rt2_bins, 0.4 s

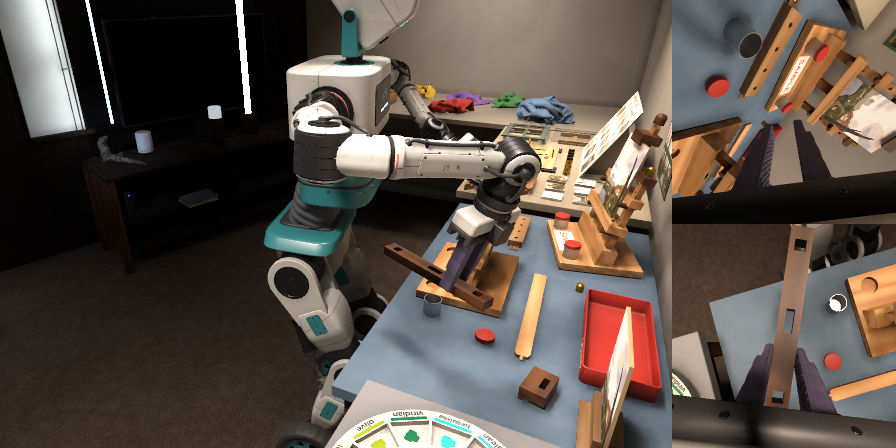R 361 -414 180, -28 12 -95, 59 81 -7, 29. L 445 218 147, 77 -45 -46, 64 52 56, 28. Base. Camera 353 -1219 669, -24 87 -43, 97 26 -1

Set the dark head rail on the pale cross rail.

0 143 186 178 122 134 72 255 128 128 128 128 128 128 200 128 128 128
